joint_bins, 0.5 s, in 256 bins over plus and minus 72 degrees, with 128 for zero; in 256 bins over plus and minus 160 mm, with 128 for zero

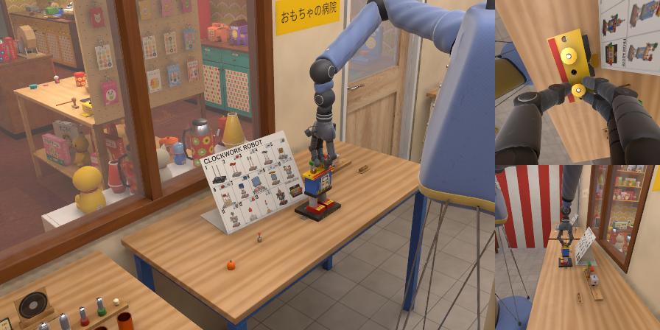R joints 102 48 -124 127 -65 -8 -159, 571 -264 199, 0 0 -100, 80 -60 0, 16, tips 0 -21 177, 15 17 179, -15 19 179. Torso joints 890. Base. Camera 20 1373 1000, 43 -80 -42, -89 -46 -5

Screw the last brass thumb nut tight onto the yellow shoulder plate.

127 128 129 127 127 128 154 0 128 138 125 128 124 125 128 119 126 129 128 128 128
